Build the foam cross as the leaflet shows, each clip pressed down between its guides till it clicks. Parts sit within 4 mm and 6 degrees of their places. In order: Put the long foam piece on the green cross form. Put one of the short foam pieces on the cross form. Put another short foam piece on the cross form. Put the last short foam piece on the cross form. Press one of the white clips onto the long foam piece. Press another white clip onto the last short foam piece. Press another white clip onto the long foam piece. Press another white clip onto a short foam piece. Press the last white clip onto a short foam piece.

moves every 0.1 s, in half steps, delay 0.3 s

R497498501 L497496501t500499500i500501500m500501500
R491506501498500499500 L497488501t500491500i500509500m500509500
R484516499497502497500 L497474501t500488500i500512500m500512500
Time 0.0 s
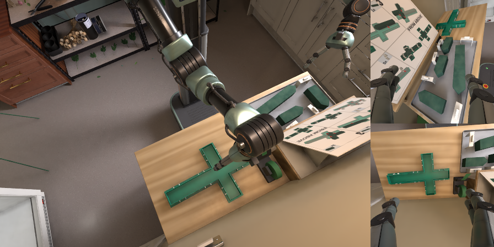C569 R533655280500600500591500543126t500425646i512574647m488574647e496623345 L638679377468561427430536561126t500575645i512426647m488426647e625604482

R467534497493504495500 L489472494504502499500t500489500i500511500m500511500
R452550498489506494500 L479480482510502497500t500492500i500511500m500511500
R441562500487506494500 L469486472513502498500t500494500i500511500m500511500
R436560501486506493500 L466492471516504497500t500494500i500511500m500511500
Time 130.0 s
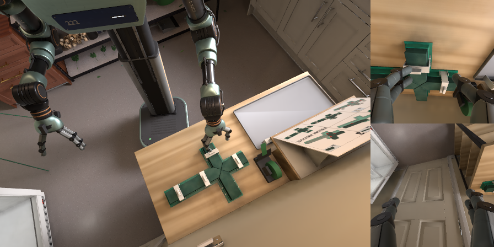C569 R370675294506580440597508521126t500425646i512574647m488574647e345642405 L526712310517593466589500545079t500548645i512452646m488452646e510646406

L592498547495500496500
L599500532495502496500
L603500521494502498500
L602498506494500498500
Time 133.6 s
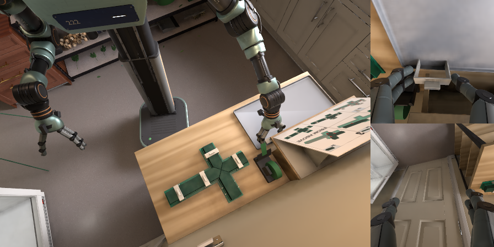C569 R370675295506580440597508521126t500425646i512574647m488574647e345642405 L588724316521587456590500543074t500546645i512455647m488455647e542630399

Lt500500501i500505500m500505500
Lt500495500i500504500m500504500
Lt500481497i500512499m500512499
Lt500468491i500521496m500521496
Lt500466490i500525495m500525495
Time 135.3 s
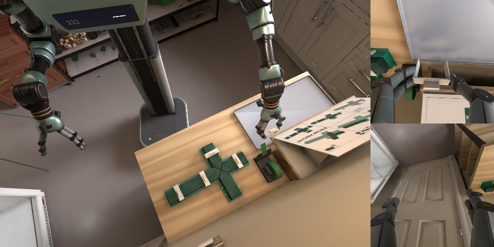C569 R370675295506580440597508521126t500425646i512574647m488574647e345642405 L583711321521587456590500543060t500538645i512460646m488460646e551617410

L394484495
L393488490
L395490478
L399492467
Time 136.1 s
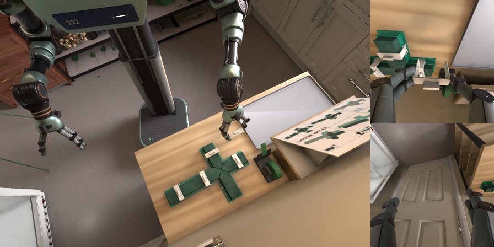C569 R370675295506580440597508521126t500425646i512574647m488574647e345642405 L541704316522587456590500544060t500538645i512460646m488460646e535629419

L486502395
L501504394
L510506398499498502500
L515508397
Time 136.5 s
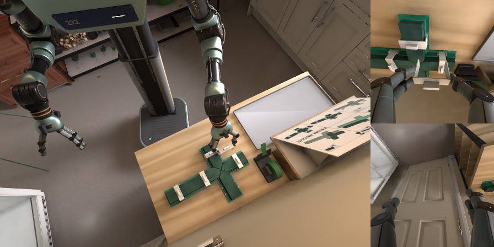C569 R370675295506580440597508521126t500425646i512574647m488574647e345642405 L531704297522587457589500545060t500538645i512460646m488460646e516645405

L518512398
L520518405
L518522430
L509524461
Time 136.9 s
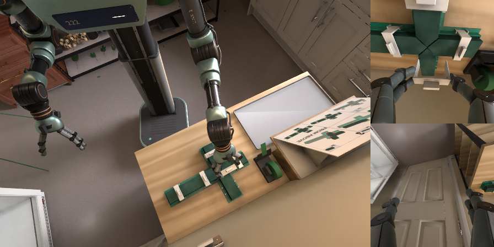C569 R370675294506580440597508521126t500425646i512574647m488574647e345642405 L533706275522588457589500546060t500538645i512460646m488460646e510647382

L503514486
hold
L501498504
hold
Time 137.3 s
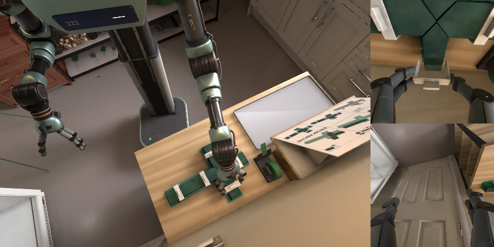C569 R370675294506580440597508521126t500425646i512574647m488574647e345642405 L536711262522588457589500546060t500538645i512460646m488460646e508644364

L502502501
L504512501
L506524502
L504534506
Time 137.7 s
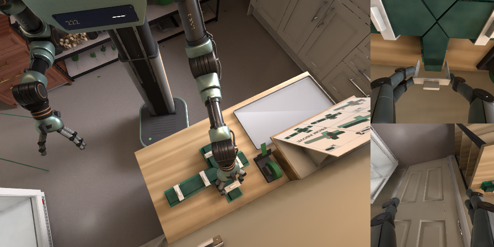C569 R370675295506580440597508521126t500425646i512574647m488574647e345642405 L536711262522587457589500546060t500538645i512460646m488460646e508643364

L501534504
L499534504
L497528501
L499514502
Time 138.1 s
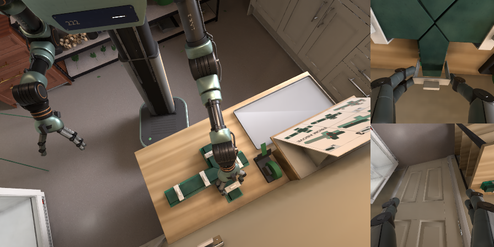C569 R370675294506580440597508521126t500425646i512574647m488574647e345642405 L537717262522587457589500546060t500538645i512460646m488460646e508643362

hold
hold
L499498502
hold
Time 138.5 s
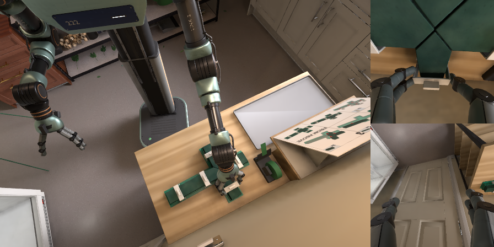C569 R370675294506580440597508521126t500425646i512574647m488574647e345642405 L537722262522587457589500546060t500538645i512460646m488460646e507642360

L499500502
L499512502
L499524502
L499528502
L499528504
L498528506502498501500
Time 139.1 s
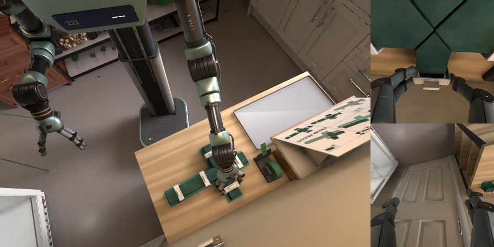C569 R370675295506580440597508521126t500425646i512574647m488574647e345642405 L537723262522587457589500546060t500538645i512460646m488460646e507642360

hold
L501516504
L501506504504500501500
L501500504
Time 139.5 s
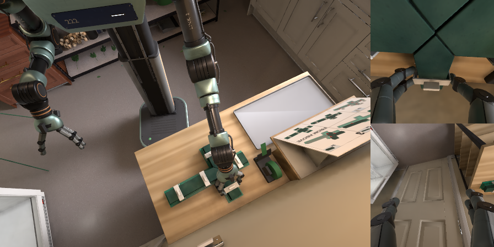C569 R369675295506580440597508521126t500425646i512574647m488574647e345642405 L537725262523587455589500546060t500538645i512461646m488461646e507641357

L501494504
hold
hold
hold
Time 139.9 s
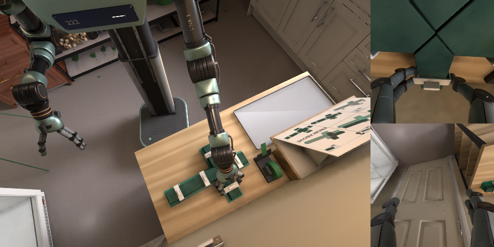C569 R370675294506580440597508521126t500425646i512574647m488574647e345642405 L537725262523587457589500546060t500538645i512461646m488461646e507642358

hold
hold
L501498503t500474494i500521497m500521497
Lt500491499i500507500m500507500
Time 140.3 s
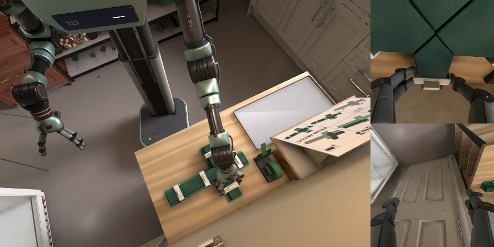C569 R370675294506580440597508521126t500425646i512574647m488574647e345642405 L537724262522587457589500546060t500538645i512461646m488461646e507642359

Lt500501500i500499500m500499500
Lt500502500i500498500m500498500
Lt500503500i500498500m500498500
L499500502t500504500i500497500m500497500
Lt500507500i500495500m500495500
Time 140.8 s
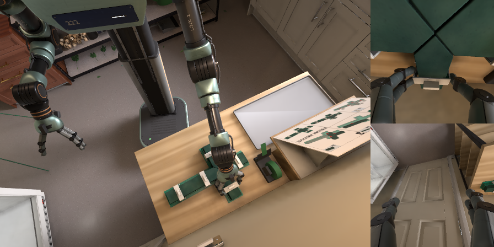C569 R370675295506580440597508521126t500425646i512574647m488574647e345642405 L537724262522587457589500546064t500540645i512458647m488459647e507642359

Lt500505500
Li500498500m500498500
hold
L499494502i500501500m500501500
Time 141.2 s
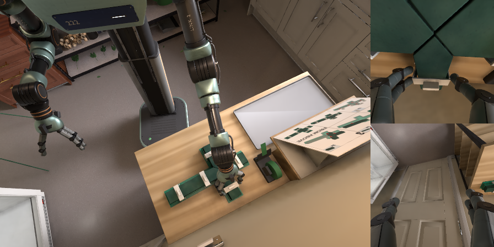C569 R370675294506580440597508521126t500425646i512574647m488574647e345642405 L537725262523587457589500546074t500545645i512454647m488454647e507642358

L499482502
L501464503t500504500i500497500m500497500
L501436503t500510500i500490500m500490500
L497414508i500491500m500491500
L495404515
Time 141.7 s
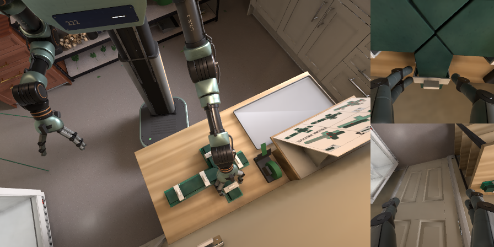C569 R370675294506580440597508521126t500425646i512574647m488574647e345642405 L537723262523587457589500546076t500547645i512454647m488454647e507642359

L491406525
L487414538
L482422551
L477436566
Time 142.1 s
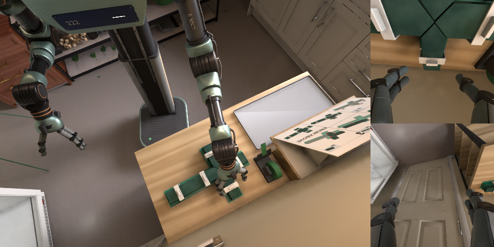C569 R370675294506580440597508521126t500425646i512574647m488574647e345642405 L536707263523587457589500546094t500556645i512445647m488445647e509644366

L471450577
L468464586
L470478587
L475490572
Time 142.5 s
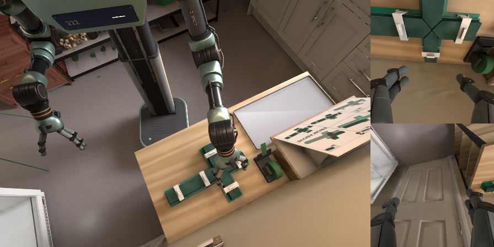C569 R370675294506580440597508521126t500425646i512574647m488574647e345642405 L533691273523587457589500546095t500556645i512445647m488445647e512646378

L483496549
L491498525
hold
hold
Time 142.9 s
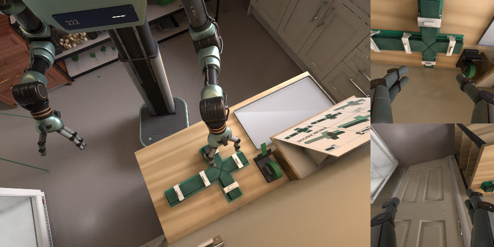C569 R370675295506580440597508521126t500425646i512574647m488574647e345642405 L527686290523587457589500546095t500556645i512445647m488445647e513647394

hold
L499498502
hold
L499498504
